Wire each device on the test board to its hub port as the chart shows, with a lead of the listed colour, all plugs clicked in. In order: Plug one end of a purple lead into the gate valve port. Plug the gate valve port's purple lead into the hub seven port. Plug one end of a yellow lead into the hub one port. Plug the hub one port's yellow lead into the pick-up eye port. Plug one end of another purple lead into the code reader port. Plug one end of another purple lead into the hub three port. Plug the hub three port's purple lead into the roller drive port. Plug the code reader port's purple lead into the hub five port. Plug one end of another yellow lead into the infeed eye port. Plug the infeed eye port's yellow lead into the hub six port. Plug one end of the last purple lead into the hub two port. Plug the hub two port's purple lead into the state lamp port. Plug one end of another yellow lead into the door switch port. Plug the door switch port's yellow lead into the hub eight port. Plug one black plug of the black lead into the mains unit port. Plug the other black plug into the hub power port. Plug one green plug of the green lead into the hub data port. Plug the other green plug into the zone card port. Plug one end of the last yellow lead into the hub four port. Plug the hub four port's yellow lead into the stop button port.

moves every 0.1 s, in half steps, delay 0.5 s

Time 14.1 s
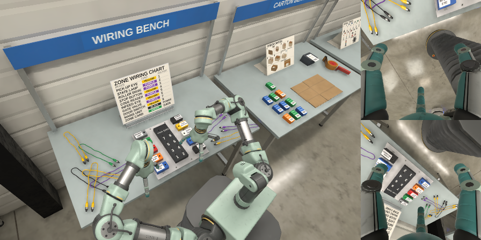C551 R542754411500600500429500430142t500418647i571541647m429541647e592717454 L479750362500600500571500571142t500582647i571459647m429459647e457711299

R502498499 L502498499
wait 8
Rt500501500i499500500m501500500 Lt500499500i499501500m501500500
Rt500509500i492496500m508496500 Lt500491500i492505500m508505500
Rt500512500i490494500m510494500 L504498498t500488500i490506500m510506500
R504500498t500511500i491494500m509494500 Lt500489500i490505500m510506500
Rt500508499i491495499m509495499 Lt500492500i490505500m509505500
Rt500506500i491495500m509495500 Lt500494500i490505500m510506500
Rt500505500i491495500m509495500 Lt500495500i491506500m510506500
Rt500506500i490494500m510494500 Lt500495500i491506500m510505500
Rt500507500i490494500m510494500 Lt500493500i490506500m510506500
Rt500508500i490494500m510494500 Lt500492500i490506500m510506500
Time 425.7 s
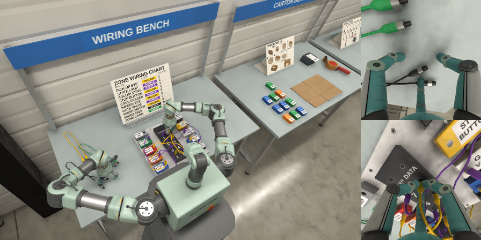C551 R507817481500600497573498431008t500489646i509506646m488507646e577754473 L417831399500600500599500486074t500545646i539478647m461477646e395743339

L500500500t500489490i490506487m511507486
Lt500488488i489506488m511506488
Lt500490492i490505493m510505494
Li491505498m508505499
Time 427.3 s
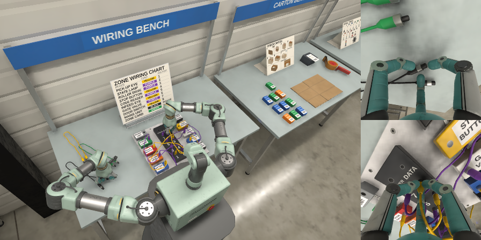C551 R507817481500600497573498431008t500489646i509506646m488507646e577754473 L417831397500600500599500486027t500523632i518490632m482489632e395743337

hold
L502502499
hold
L500506500
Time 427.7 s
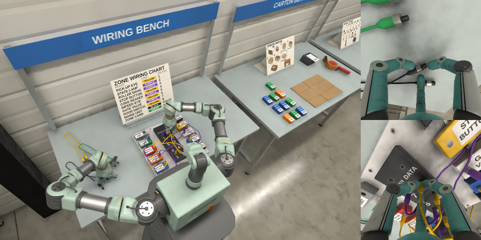C551 R507817481500600497573498431008t500489646i509506646m488507646e577754473 L417831397500600500599500486030t500523633i520489633m480488632e395744337

L500510500
L502512499
L501512497
L502510499
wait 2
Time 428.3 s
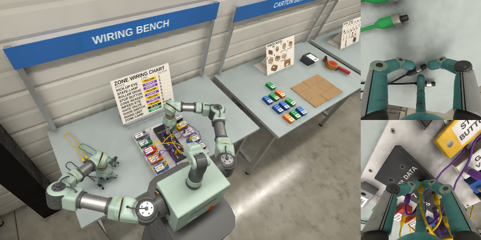C551 R507817481500600497573498431008t500489646i509506646m488507646e577754473 L417832397500600500599500486030t500523633i520489633m480488632e395744337

L502498499
Lt500494500i496503500m504503500
hold
Li495503500m504503500
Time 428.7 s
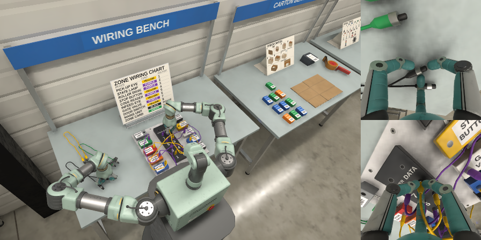C551 R507817481500600497573498431008t500489646i509506646m488507646e577754473 L417834397500600500599500486030t500523633i520489633m480488632e395745337

Lt500501499i499500499m501500499
Lt500497497i494503496m506503496
Lt500493496i490506493m510505493
Lt500492496i489506493m511506493
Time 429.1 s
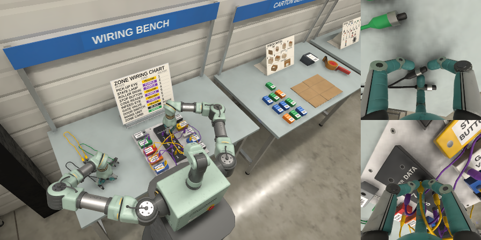C551 R507817481500600497573498431008t500489646i509506646m488507646e577754473 L417834397500600500599500486025t500520633i518490633m482490633e395745337

hold
hold
Lm510504494
hold
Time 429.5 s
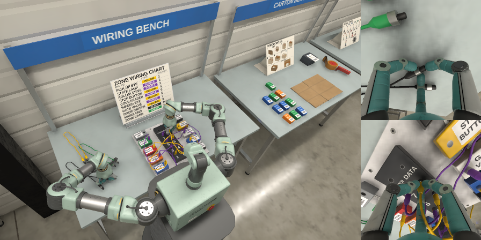C551 R507817481500600497573498431008t500489646i509506646m488507646e577754473 L417834397500600500599500486019t500518632i515492632m485491631e395745337

L502492499t500496498m509503494
L502480499t500497499i491504495m509502495
L502464499i491503495
L501452502t500495497i489505493m511503493
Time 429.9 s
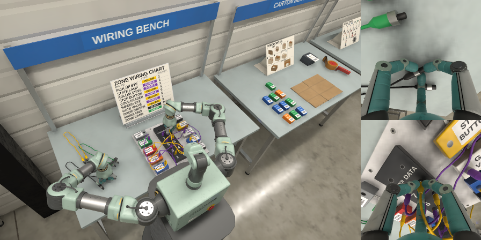C551 R507817481500600497573498431008t500489646i509506646m488507646e577754473 L417834397500600500599500486014t500514630i513493631m486494631e395745337

L501450502i488505492m512504492
L502460499t500494497
L502474499i487505492m513504492
Li487506491
Lm513504491
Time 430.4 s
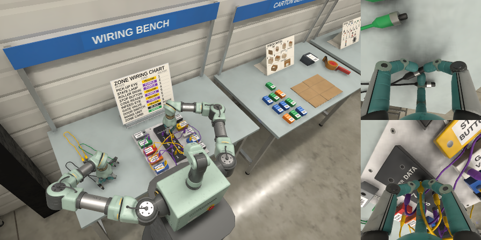C551 R507817481500600497573498431008t500489646i509506646m488507646e577754473 L417831397500600500599500486014t500514630i513493631m486493631e395744337

hold
hold
hold
hold
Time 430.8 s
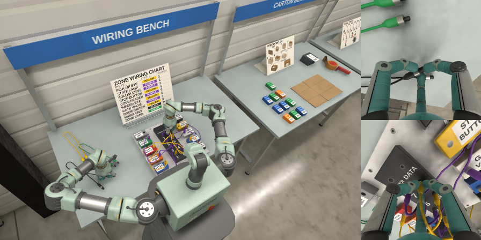C551 R507817481500600497573498431008t500489646i509506646m488507646e577754473 L417826397500600500599500486013t500514630i513493631m487493631e395741335

L501500502
Li486505491m513504491
hold
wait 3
R503510497
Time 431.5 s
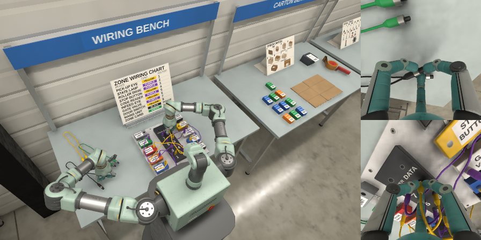C551 R507817481500600497573498431008t500489646i509506646m488507646e577754473 L417825397500600500599500486013t500514630i513493631m487493631e395741335

R503504497
R503498497
R501492497
R501490497
R501490497
Rt500511495i484490490m516491491 Lt500496497i486504490m514503490
Rt500513493i482489488m518490489
Rt500515492i480488486m520489487 Li485504490
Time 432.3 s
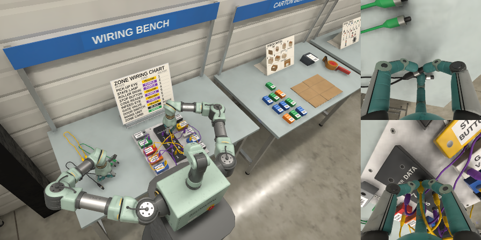C551 R507817481500600497573498431008t500489646i509506646m488507646e577754473 L417826397500600500599500486013t500514630i513493631m487493631e395741335

Rt500517491i478487484m522488485 Lt500496498
hold
hold
Rt500514492i480488486m519489487 L501494497501492497500
Rt500505496i491495493m510495493 L503492497503482497500
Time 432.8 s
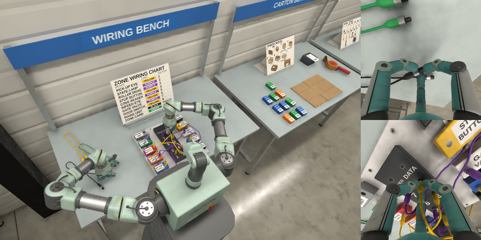C551 R508817481501600497573497431008t500488646i509505647m488507647e577754473 L417826397500600500599500486013t500513630i513493631m487493631e395741335

Rt500495499i504502498m498501498 L504482498503454492500
Rt500491500i509505500m494504500 L506474500504428488500m515503490
Rt500491501i509505501m494504501 L509464501503400481500
R504498498t500494501i507504501m494504501 L511460500503384477500
R504498498t500499500i502502500m495502501 L512456502500374474500t500497498e497510467
R504494498e494506500 L511456500497372473500e497506467
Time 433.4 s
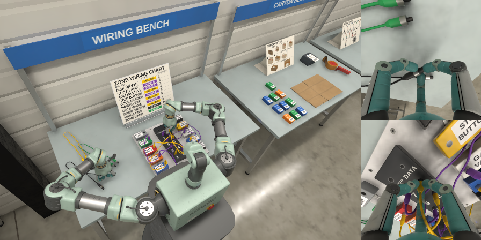C551 R507817481501600497573497431009t500487646i510506647m488507646e577754473 L417825397501600501600499491013t500513630i513493631m487493631e395741335

R504482498t500501500 L512454502494370470500
R501470497 L512456502491370467500
R501452497i500499500 L512456502487372464500t500497499
R501436497 L512454502482372462500
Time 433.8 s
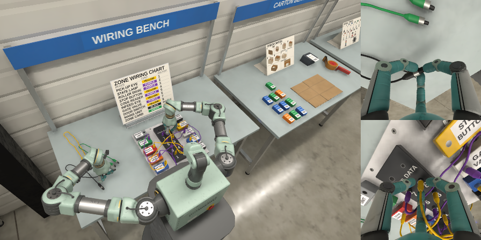C551 R507816481500600497573497431027t500478646i519511647m482511646e577753473 L418820398510599506587488547013t500513630i513493631m487492631e394743328

R501422497 L511454500479374461500
R500410496500498500500m501499500 L513456501476376458500i485503490
R489408483498492505500m502499500 L516460502473378457500e501504482
R472410464494482511500t500496500i503502500m499501499 L522464506470378454500e501502487
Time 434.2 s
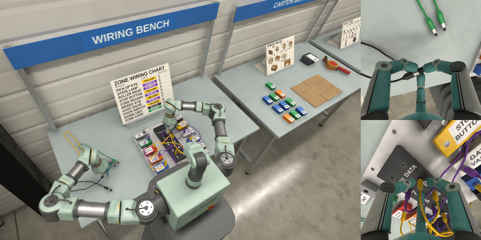C551 R508813481500600497573497431027t500479646i518511646m480511647e577752473 L420813399520597513535480592013t500513630i513493631m487493631e394744323

R446424433490466522500 L527468508466380454500
R425438408487452531500m498502500 L532472509462380451500
R408450387486442538500 L537476511459384448500
R399456377486436545500 L539478510458384446500
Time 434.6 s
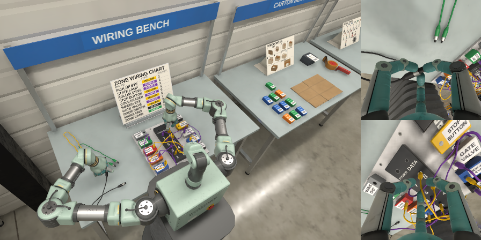C551 R507800481500600497573498432027t500479646i518510646m480511647e577745473 L422807399531593519468491594013t500514631i513493631m487492631e394745318

R397458372489434548500 L539478510455388445500
R396458370493436551500 L539478510453390444500
R396458370496438554500 L536480509450396443500
R394460371498438557500 L534480510454406446500
